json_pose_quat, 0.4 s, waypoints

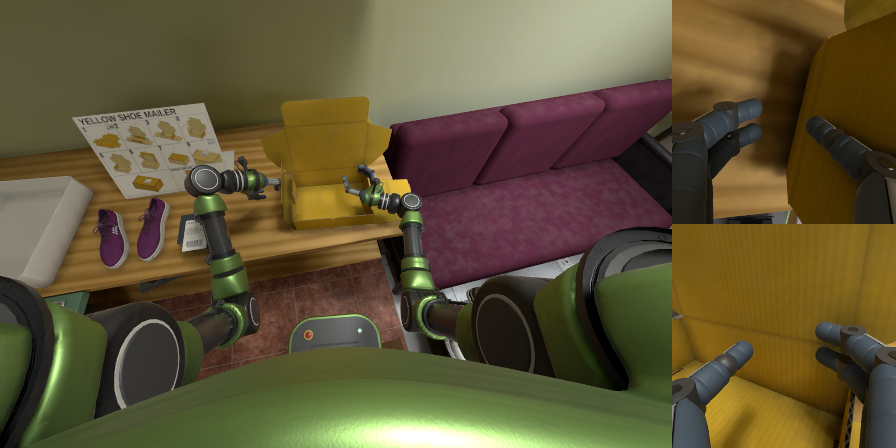R 663 -111 105, 87 50 -2, 50 -87 3, 52, tips 0 -35 145, 12 34 146, -12 34 147. L 592 189 132, 38 -19 -90, 16 -95 27, 36, tips 0 27 145, 12 -26 147, -12 -26 147. Base. Camera 120 -4 776, 45 -4 -89, -8 -100 0
{"right": {"position": [0.663, -0.111, 0.105], "rotation": [0.169, -0.687, -0.196, -0.679], "gripper": 0.052, "thumb": [0.000, -0.035, 0.145], "index": [0.012, 0.034, 0.146], "middle": [-0.012, 0.034, 0.147]}, "left": {"position": [0.592, 0.189, 0.132], "rotation": [0.118, 0.970, 0.107, 0.184], "gripper": 0.036, "thumb": [0.000, 0.027, 0.145], "index": [0.012, -0.026, 0.147], "middle": [-0.012, -0.026, 0.147]}, "base": [0.000, 0.000, 0.000]}

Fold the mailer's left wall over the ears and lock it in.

{"right": {"position": [0.662, -0.111, 0.096], "rotation": [0.183, -0.682, -0.188, -0.682]}, "left": {"position": [0.596, 0.109, 0.102], "rotation": [0.205, 0.965, 0.051, 0.157], "gripper": 0.037, "thumb": [0.000, 0.028, 0.146]}}
